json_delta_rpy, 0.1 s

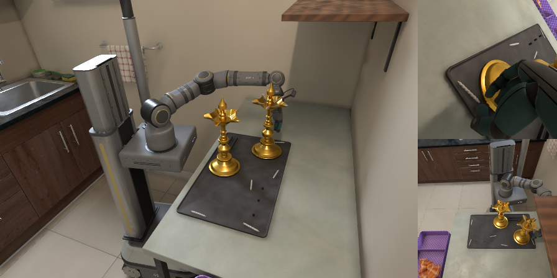R 568 105 58, -2 15 -99, 6 -99 -15, 6, tips 15 26 90, 15 53 91, 5 36 63. Base. Camera 520 -917 660, -21 82 -54, 98 21 -6

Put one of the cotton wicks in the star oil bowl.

{"arm": {"position": {"x": 5.7, "y": -5.7, "z": -4.8}, "rotation": {"roll": -0.1, "pitch": 0.3, "yaw": -0.4}, "grip": 0.08}}
